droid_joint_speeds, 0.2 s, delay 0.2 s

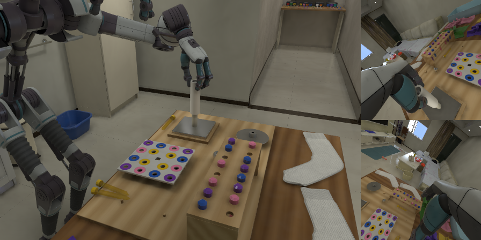R joints 114 44 -42 113 68 -114 52, 679 -206 507, 0 0 -100, 100 0 0, 119, tips 21 -14 152, 30 130 154, 6 130 155. L joints 86 52 -49 121 56 -80 35, 702 168 213, 3 0 -100, -93 37 -3, 28, tips 22 -33 153, 30 -82 154, 6 -82 154. Torso joints 412. Base. Camera 1095 -751 571, -39 80 -45, 90 44 -1

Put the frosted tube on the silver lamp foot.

[0.00, 0.00, 0.00, 0.00, 0.00, 0.00, 0.00, 0.00, 0.000, 0.000, 0.000, 0.000, 0.000, 0.000, 0.000, 0.000, 0.000, -0.12, 0.01, -0.05, -0.02, -0.12, 0.12, 0.00, 0.88, 0.000, 0.000, 0.000, 0.000, 0.000, 0.000, 0.000, 0.000, 0.000, 0.000, 0.000, 0.000, 0.00]
